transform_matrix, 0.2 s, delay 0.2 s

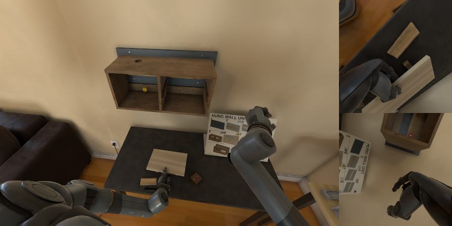R 641 -163 496, 64 -70 -32, 76 62 17, 24, tips 17 18 123, 26 74 125, 6 44 75, -13 40 66. L 486 215 58, 98 20 0, 0 0 100, 6, tips 17 -33 123, 24 -56 123, 6 -55 122, -14 -43 56. Base. Head 23 42. Camera 128 33 884, 69 30 -66, 40 -92 0
right matrix: -0.080 0.762 0.642 0.641 0.356 0.624 -0.696 -0.163 -0.931 0.173 -0.321 0.496; gripper: 0.024; thumb: 0.017 0.018 0.123; index: 0.026 0.074 0.125; middle: 0.006 0.044 0.075; ring: -0.013 0.040 0.066
left matrix: -0.203 0.004 0.979 0.486 0.979 -0.001 0.203 0.215 0.002 1.000 -0.003 0.058; gripper: 0.006; thumb: 0.017 -0.033 0.123; index: 0.024 -0.056 0.123; middle: 0.006 -0.055 0.122; ring: -0.014 -0.043 0.056
base: 0.000 0.000 0.000
head: 0.406 0.725

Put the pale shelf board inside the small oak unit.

right matrix: -0.079 0.762 0.642 0.641 0.356 0.624 -0.696 -0.163 -0.931 0.173 -0.321 0.496; thumb: 0.016 0.018 0.123; middle: 0.006 0.044 0.074
left matrix: -0.211 -0.037 0.977 0.477 0.978 -0.006 0.211 0.213 -0.002 0.999 0.037 0.149; gripper: 0.000; thumb: 0.020 -0.065 0.108; index: 0.023 -0.044 0.119; middle: 0.006 -0.044 0.117; ring: -0.013 -0.043 0.056
